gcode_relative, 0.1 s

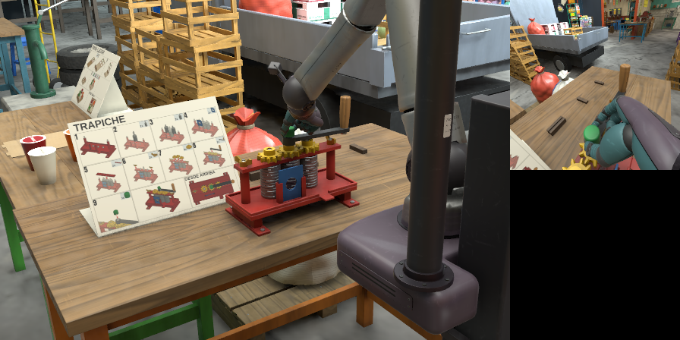R 613 -47 221, 63 13 -76, 23 -97 2, 12, tips 14 28 124, 15 66 126, 7 45 63, -10 42 56, -22 42 51. Base. Camera -626 759 707, 81 -46 -37, -51 -86 -5

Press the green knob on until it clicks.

G91 G1 X0.0 Y0.0 Z0.0 A0.0 B0.0 C0.0 S13.2
M100 (thumb) -0.5 -5.6 1.0
M100 (index) -0.5 5.7 1.1
